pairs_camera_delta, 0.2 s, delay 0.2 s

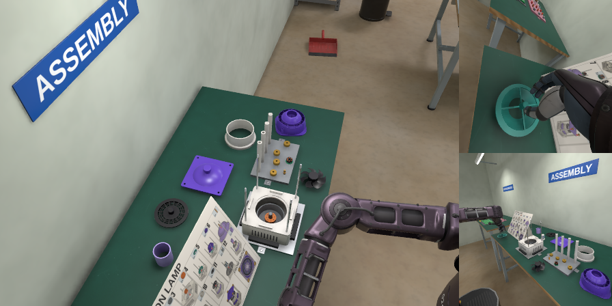R 72 534 943, 3 67 74, -83 43 -35, 26, tips 13 20 104, 20 58 105, 5 59 106, -8 33 56, -18 33 50. Base. Camera 1124, -3 -67 -74

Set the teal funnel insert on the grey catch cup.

position x=+1 y=+16 z=+21 rotation rx=+0.0 ry=+0.1 rz=+0.0 grip=+1 thumb thumb_x=+0 thumb_y=+0 thumb_z=+0 index index_x=+0 index_y=+0 index_z=+0 middle middle_x=+0 middle_y=+0 middle_z=+0 ring ring_x=+0 ring_y=+0 ring_z=+0 little little_x=+0 little_y=+0 little_z=+0 | base forward=+0 left=+0 turn_left=+0.0
